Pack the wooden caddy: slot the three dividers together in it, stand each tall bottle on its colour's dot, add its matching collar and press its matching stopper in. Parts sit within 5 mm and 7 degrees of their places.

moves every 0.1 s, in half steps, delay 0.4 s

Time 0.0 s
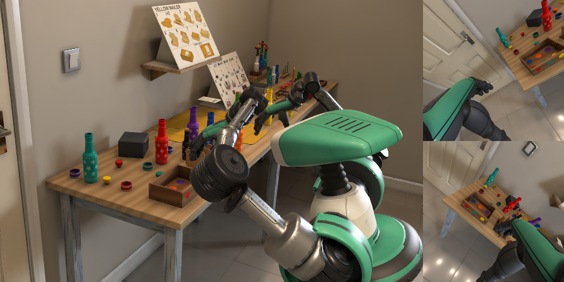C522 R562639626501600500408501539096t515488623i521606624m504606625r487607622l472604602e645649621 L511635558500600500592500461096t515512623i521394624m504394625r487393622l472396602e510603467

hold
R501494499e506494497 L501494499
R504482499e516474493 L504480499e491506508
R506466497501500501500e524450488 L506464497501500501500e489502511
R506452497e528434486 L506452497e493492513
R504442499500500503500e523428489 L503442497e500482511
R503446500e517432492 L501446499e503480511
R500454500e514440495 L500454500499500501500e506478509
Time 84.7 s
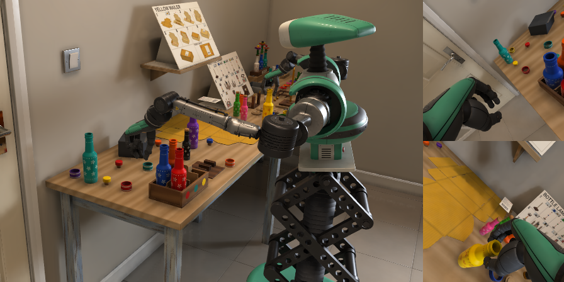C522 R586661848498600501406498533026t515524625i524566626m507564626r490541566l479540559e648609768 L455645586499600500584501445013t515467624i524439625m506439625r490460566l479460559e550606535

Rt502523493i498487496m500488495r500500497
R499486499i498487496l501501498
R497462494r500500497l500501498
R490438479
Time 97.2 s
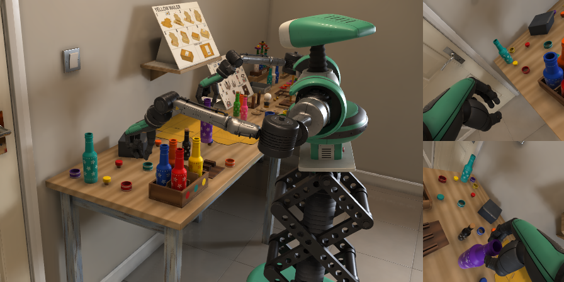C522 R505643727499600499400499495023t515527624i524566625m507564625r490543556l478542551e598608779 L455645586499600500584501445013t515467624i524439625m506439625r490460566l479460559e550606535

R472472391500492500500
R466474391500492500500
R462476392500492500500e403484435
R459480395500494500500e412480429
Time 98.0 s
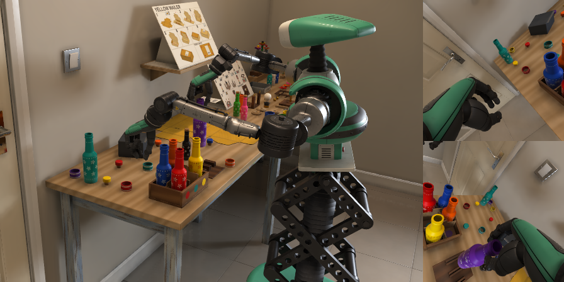C522 R495632683501600498401500483023t515527624i525566625m507564626r490543556l478542551e560604760 L455646586499600500584501445013t515467624i524439625m506439625r490460566l479460559e550607535

R461490429
R474492456
R488496481t503522493
hold
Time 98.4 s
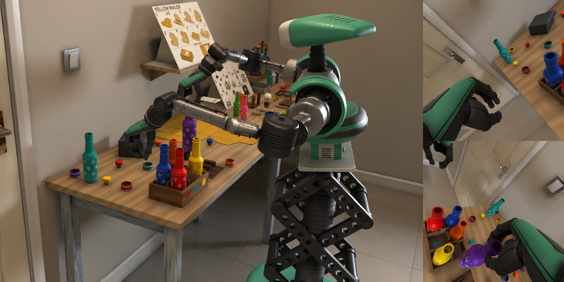C522 R485629663501600498402501481023t515527624i525566625m507564626r490543556l478542551e546601743 L455646586499600500584501445013t515467624i524439625m506439625r490460566l479460559e550606535

hold
hold
hold
hold
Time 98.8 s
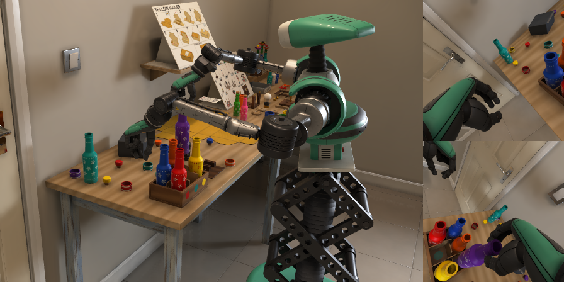C522 R482628657501600498402501481023t515527624i525566625m507564626r490543556l478542551e543600737 L455645586499600500584501445013t515467624i524439625m506439625r490460566l479460559e550606535

R501514501499500501500
R501532504497500503500
R501550504
R500556503
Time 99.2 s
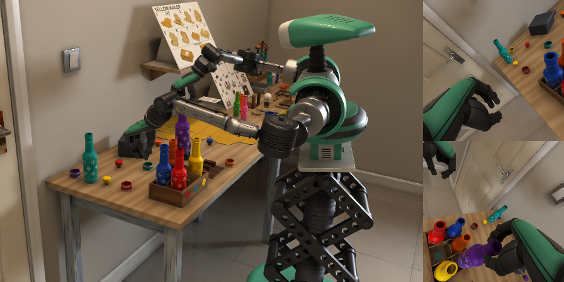C522 R482628657501600497402500481023t515527624i525566625m507564626r490543556l478542551e543600737 L455645586499600500584501445013t515467624i524439625m506439625r490460566l479460559e550606535

R500568500
R500576500e504532507
R503582500e506532509
R501578501e506532506
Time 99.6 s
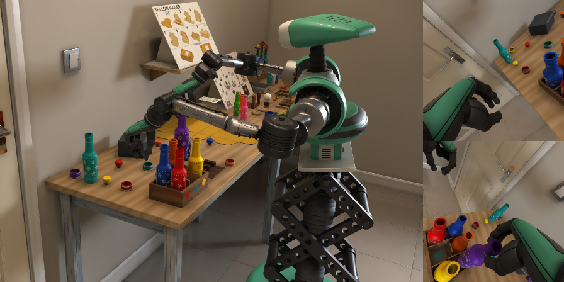C522 R482637658500600496402499481023t515527624i525566625m507564626r490543556l478542551e544605739 L455645586499600500584501445013t515467624i524439625m506439625r490460566l479460559e550606535

R501566499e504530501
R500548500
R501526499
hold
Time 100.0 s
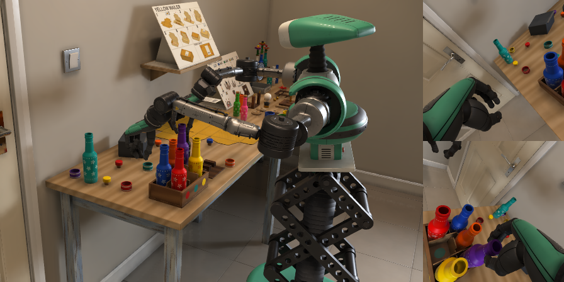C522 R482653658500600496402499481023t515527624i525566625m507564626r490543556l478542551e545612740 L455645586499600500584501445013t515467624i524439625m506439625r490460566l479460559e550606535

hold
hold
Rt502517495i498491497m499492497
R500498500t501506499i499497499m500497499
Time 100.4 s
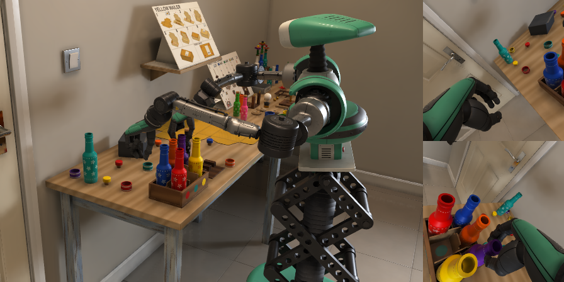C522 R482660657500600496402499481023t516527624i525566625m507564626r490543556l478542551e545615740 L455645586499600500584501445013t515467624i524439625m506439625r490460566l479460559e550606535

Rt500499500i500501500m500501500
Rt500499500i500501500
Rt500499500i500502500m500502500
R500496503t500498500i500502500m500502500
R500478506t500495500i500505500m500507500r500499501l500499501
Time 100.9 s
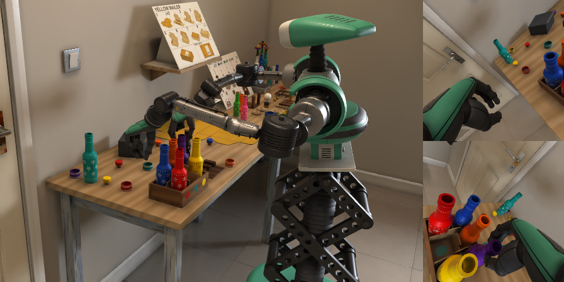C522 R482660657500600496402499481025t516526625i524567625m507565626r490543556l478542551e545615740 L455645586499600500584501445013t515467624i524439625m506439625r490460566l479460559e550606535

R500458514500496500500t499490500i500510500m500512500r500500503
R498448541500492500500i499510500m500512500r500499504l501498505
R496454571500486500500r500498507l501499504
R494468592500476500500
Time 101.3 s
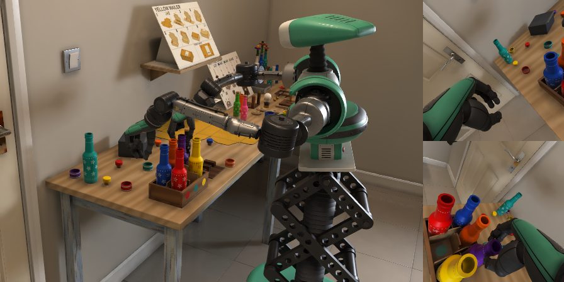C522 R482658658500600496402499481031t516523625i525570625m507568626r490543556l478541551e545614741 L455645586499600500584501445013t515467624i524439625m506439625r490460566l479460559e550606535

R494484598501466499500r500500503l500500505e553494571
R494496598501462499500r500500502e553498563
R494502595501462499500r500500502l501499503e552502553
R494510598501468499500
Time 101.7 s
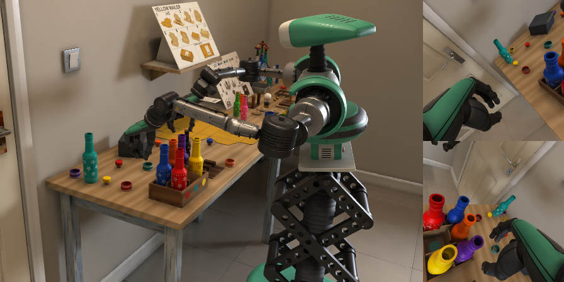C522 R481649670499600496404498471050t515515625i524580625m507580626r490541563l479540555e551611750 L455645586499600500584501445013t515467624i524439625m506439625r490460566l479460559e550606535

R496520599501474501500
R496528582501482501500
R496528557500490500500
R498520527
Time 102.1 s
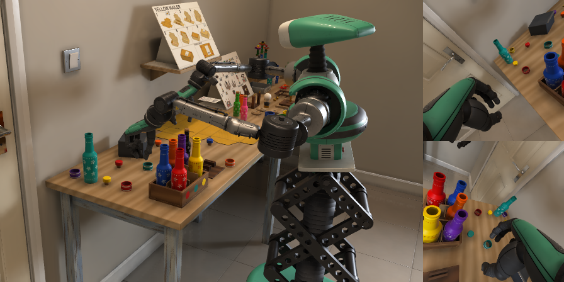C522 R480649690500600497414498449051t515514625i524580625m507580626r490541565l479539559e561612761 L455645586499600500584501445013t515467624i524439625m506439625r490460566l479460559e550606535

hold
hold
hold
hold
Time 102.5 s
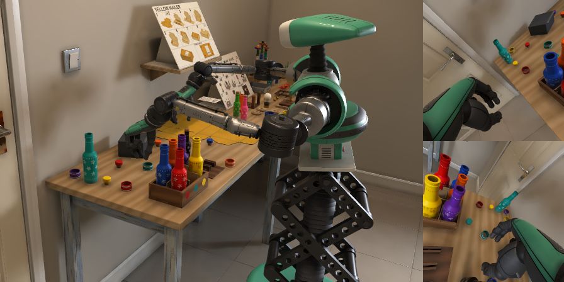C522 R479655702499600497419498442051t515514625i524580625m507580626r490541565l479539559e567615765 L455645586499600500584501445013t515467624i524439625m506439625r490460566l479460559e550606535

B501501503
B505505513
B511511529
R497500497 B516517545
B520523557
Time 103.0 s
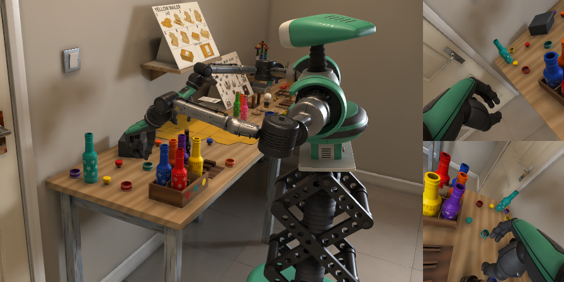C522 R479655702499600497419498442051t515514625i524580625m507580626r490541565l479539559e567615765 L455645586499600500584501445013t515467624i524439625m506439625r490460566l479460559e550606534

B523527567
B526530574
B527531579
B527531579
